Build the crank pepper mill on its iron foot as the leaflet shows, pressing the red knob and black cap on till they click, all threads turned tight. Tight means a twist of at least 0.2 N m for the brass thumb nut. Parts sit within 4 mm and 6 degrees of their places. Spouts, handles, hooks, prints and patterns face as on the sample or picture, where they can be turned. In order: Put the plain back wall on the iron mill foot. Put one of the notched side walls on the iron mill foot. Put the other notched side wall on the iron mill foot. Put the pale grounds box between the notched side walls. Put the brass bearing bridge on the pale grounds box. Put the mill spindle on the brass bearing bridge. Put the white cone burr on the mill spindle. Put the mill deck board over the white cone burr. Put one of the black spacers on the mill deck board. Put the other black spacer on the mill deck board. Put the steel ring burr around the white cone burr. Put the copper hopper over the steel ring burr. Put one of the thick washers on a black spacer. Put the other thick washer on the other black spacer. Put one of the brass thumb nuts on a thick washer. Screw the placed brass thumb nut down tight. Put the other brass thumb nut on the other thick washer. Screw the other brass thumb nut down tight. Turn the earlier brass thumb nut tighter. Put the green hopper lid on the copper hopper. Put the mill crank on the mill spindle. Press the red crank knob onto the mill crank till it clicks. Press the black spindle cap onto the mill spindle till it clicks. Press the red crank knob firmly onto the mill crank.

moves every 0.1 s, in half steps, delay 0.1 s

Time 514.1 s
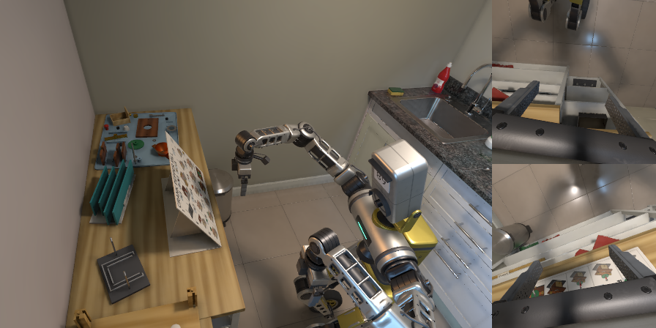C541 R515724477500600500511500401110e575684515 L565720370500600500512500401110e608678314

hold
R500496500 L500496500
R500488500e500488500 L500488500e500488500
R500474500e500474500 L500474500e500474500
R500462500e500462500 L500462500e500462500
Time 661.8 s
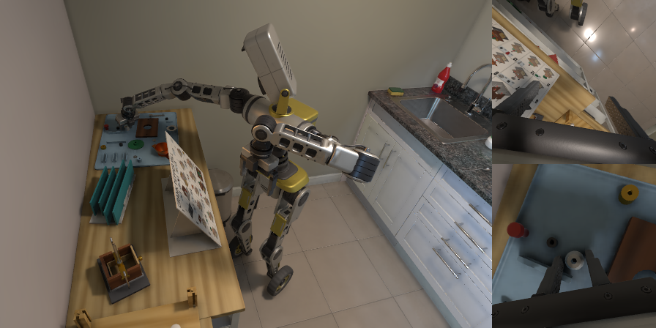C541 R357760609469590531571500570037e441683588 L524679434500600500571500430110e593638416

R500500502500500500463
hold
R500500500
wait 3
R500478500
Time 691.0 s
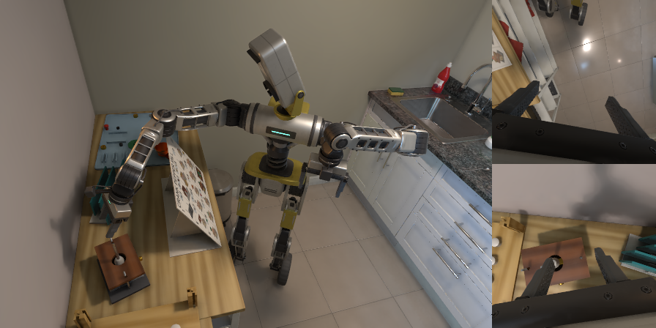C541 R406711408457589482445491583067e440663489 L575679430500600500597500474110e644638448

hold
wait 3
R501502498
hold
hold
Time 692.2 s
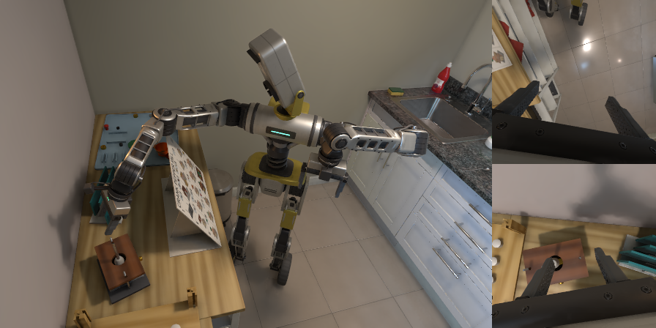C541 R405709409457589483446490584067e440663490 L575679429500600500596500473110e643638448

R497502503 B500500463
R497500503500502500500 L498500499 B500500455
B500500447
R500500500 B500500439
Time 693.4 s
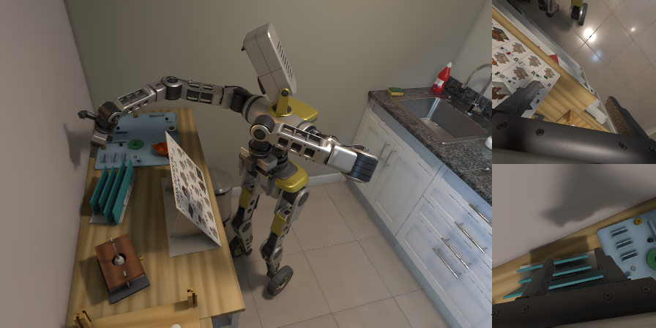C541 R365710506454589508498490600067e437663557 L520679435500600500569500427110e588638415

B500500421
B500500425
B500500430
B500500435
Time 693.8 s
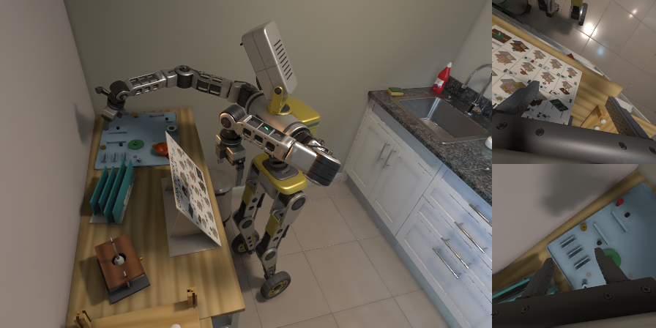C541 R365710552457589518521490597067e447663584 L499679446500600500550500413110e561638411

B500500442
B500500450
R499500498 L502500499 B500500458
B500500466
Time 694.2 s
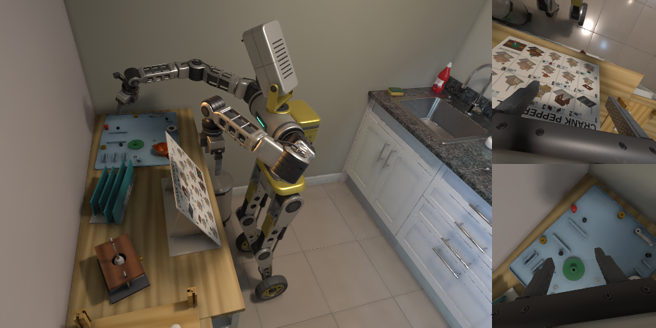C541 R372710585461589525538491592067e458663603 L486679458500600500534500406110e540638412

R499500496 B500500475
B500500485
R499500496 L500500497
hold
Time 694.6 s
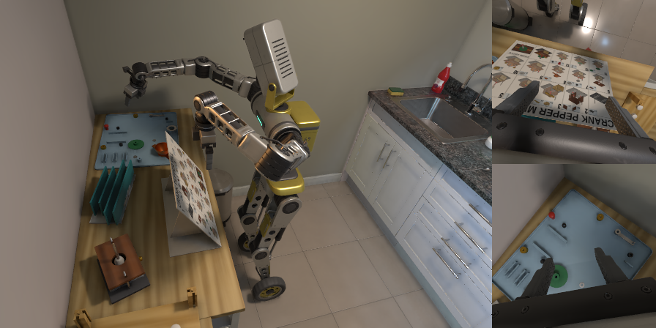C541 R376710599463589528545490589067e464663610 L481679464500600500526500403110e531638414

hold
hold
hold
R508508509
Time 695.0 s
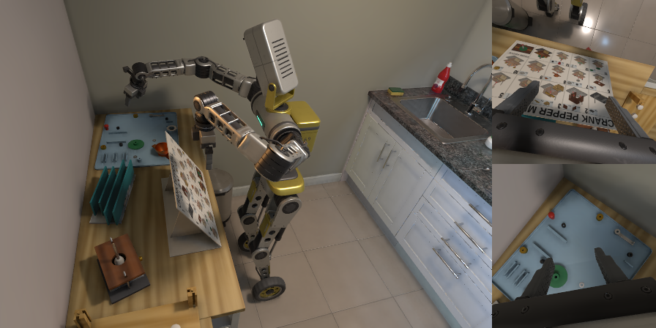C541 R376710599463589528545490589067e464663609 L481679463500600500526500403110e531638414

R514520520497498500497
R526538538496496498500
R539552554496494498484
R545560564496494498500
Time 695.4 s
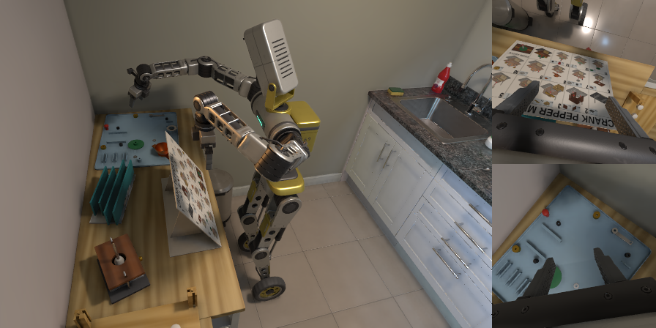C541 R380715604463589526544492590051e466664615 L481679463500600500526500403110e531638414

R546562566493494498485
R548562564493494498500
R549564566495494497500
R547562567495492497500
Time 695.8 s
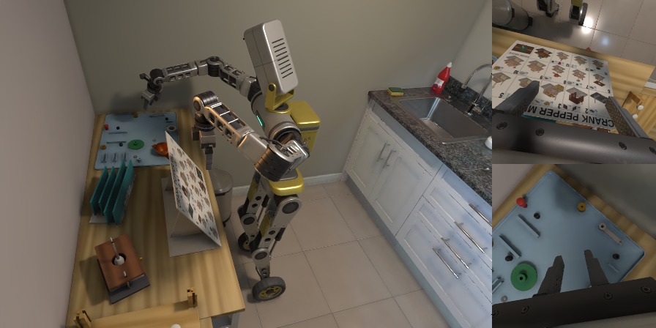C541 R390728618463591521539495592035e477670630 L481679463500600500526500403110e531638414

R546562566493492498500
R548562564493494498500
R546564563495494497497
R541564560496494498497
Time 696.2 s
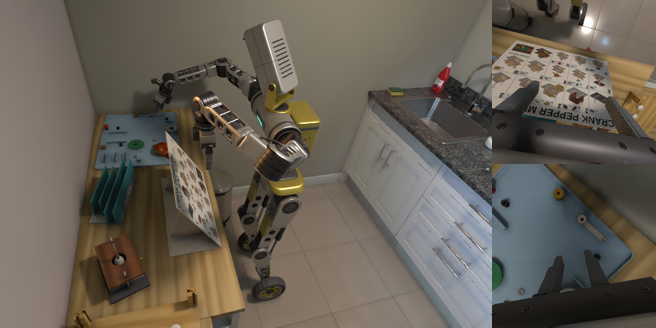C541 R400742632464592515534498594035e487674640 L481679463500600500526500403110e531638414

R535562549496496498500
R521544529
R508524509
R500508500
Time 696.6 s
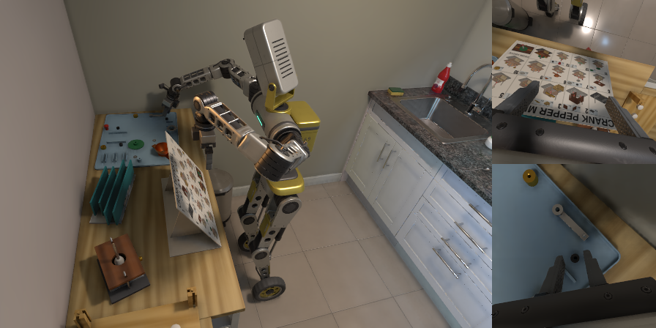C541 R406753641465593512532500595032e493677643 L481679463500600500526500403110e531638414

R499502498
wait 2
R499510498
R499520498
R499526498
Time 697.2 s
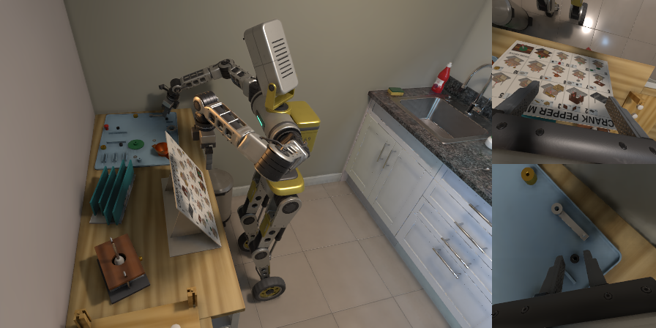C541 R406754641465593512532500595032e492678643 L481679463500600500526500403110e531638414

R500524500
R500518500
R500512500
hold
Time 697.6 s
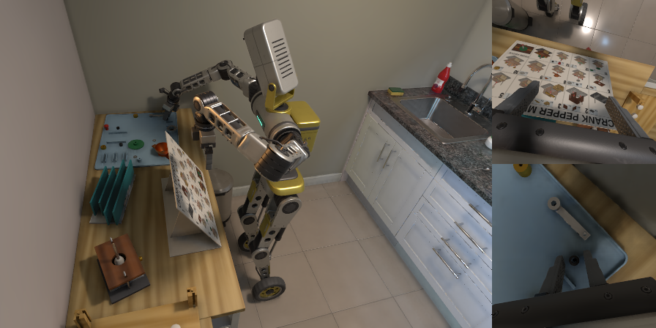C541 R406759641465593512532500595032e491679642 L481679463500600500526500403110e531638414

hold
R500500500500500500468
hold
hold
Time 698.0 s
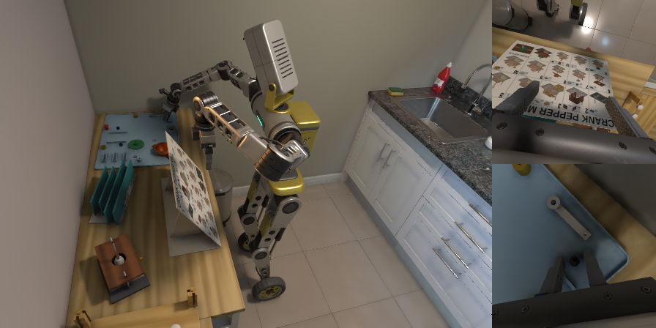C541 R406760641465593512532500595031e491679642 L481679463500600500526500403110e531638414

hold
hold
hold
R500480500
R500458500
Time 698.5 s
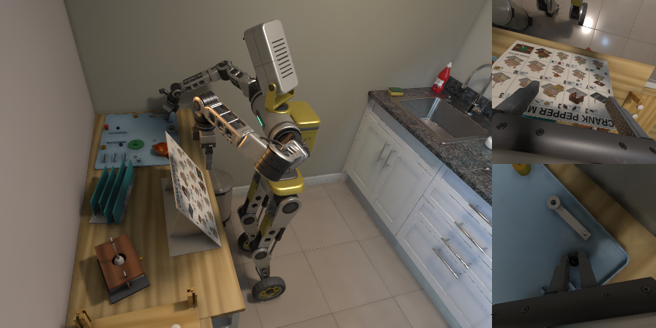C541 R406760641465593512532500595016e491679642 L481679463500600500526500403110e531638414

R500434500
R501418502
R500408500
R500410500
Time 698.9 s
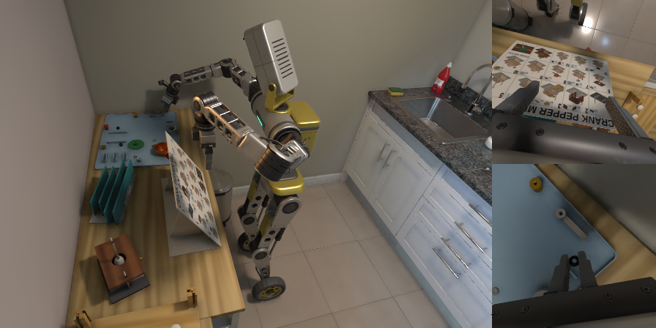C541 R406745641465593512532500595016e494676644 L481679463500600500526500403110e531638414

R500418500
R500432500
R500452500
R500472500
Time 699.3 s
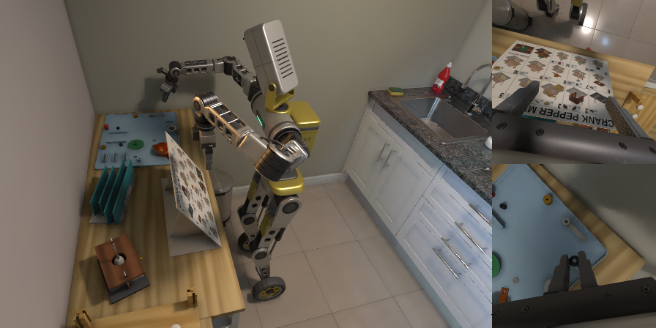C541 R406728641465593512532500595016e497674646 L481679463500600500526500403110e531638414

R498488501
R498496501
hold
hold
B500500502
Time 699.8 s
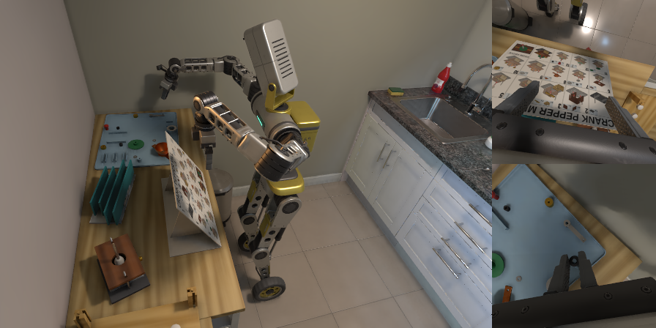C541 R406726641465593512532500595016e497674646 L481679463500600500526500403110e531638414

B500500507
B500500515
B500500524
R500500497 B500500532
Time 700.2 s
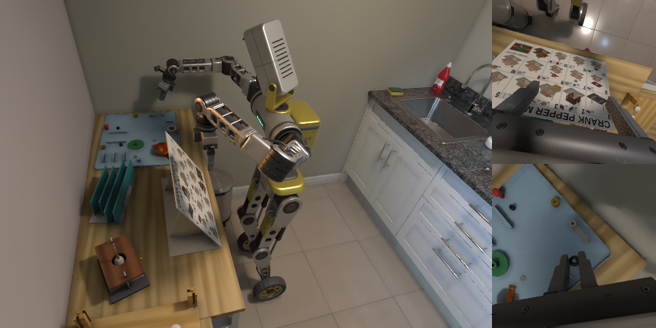C541 R403726636464593511529500596016e494674644 L483679461500600500529500404110e534638413

L502500499 B500500539
R499500498 B500500546
R499500498500498500500 B500500553
Re499496498 B500500559
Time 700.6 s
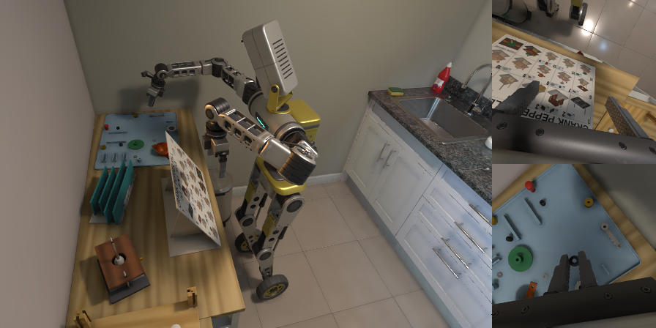C541 R391726616463593506517500599016e482674636 L492679452500600500541500409110e547638411

B500500565
R499498498 L501500497 B500500570
B500500574
B500500577
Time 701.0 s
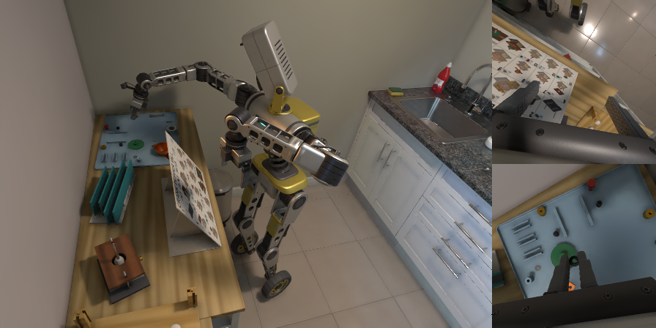C541 R377726581463593499497500600016e463673620 L508679441500600500558500418110e570638411

B500500580
B500500583
R500500498 B500500584
B500500585
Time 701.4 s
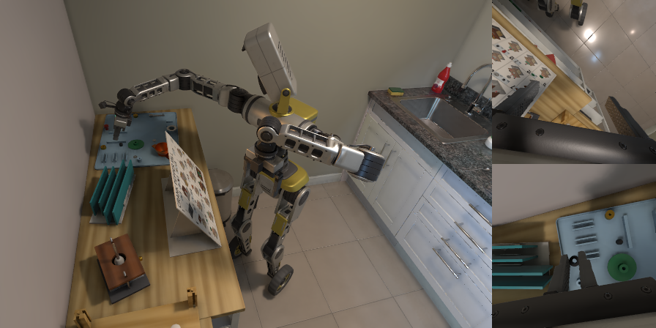C541 R369726536464593490473500596016e444673595 L531679431500600500576500435110e597638417

B500500585
B500500583
B500500581
B500500579
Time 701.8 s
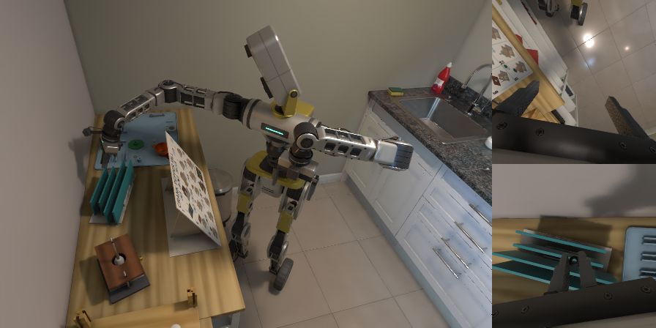C541 R373726489468593482450500587016e431673564 L556679428500600500589500455110e624638431

B500500576
B500500571
R499500502 B500500566
B500500561
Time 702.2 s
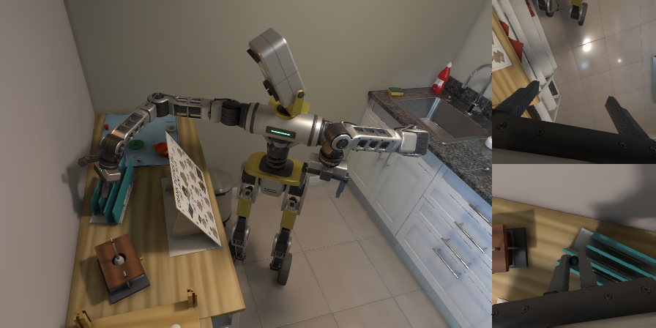C541 R387726450473593475432500573016e426673535 L578679430500600500597500476110e644638448

B500500555
B500500548
R499500502 B500500541
L497500501 B500500534
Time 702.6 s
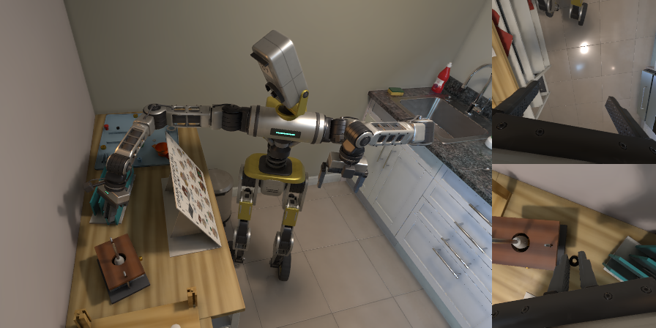C541 R401726424477593471421500562016e427673513 L593679434500600500600500492110e656638464

R499500502 B500500527
R499500502 B500500519
B500500510
R498500503 L498500499
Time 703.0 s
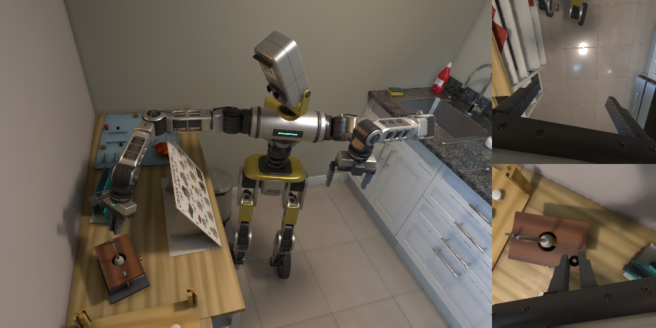C541 R409726413479593469417500556016e429673502 L600679437500600500600500499110e661638472

hold
hold
hold
R500478500
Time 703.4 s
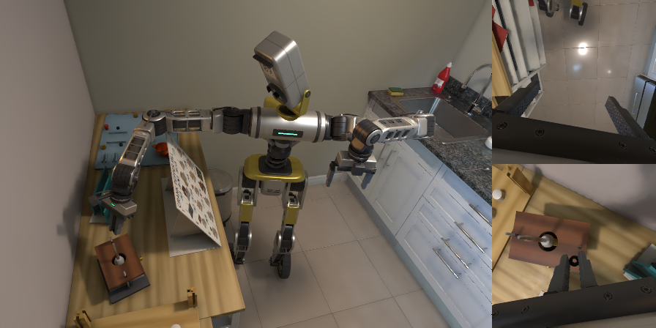C541 R409726414479593469417500556016e429673502 L600679437500600500600500499110e661638472

R503456495
R515440472500504500500
R530440443500508500500
R542450422500510500500
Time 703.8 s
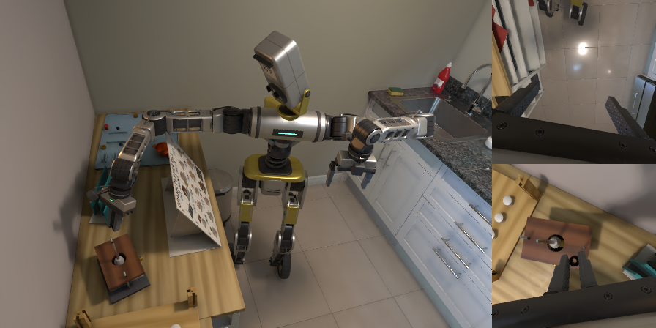C541 R411716410479593469418500557016e429672500 L600679437500600500600500499110e661638472

R547470416500510500500
R547504416500510500500
R545536419499510502500
R539562430499508502500
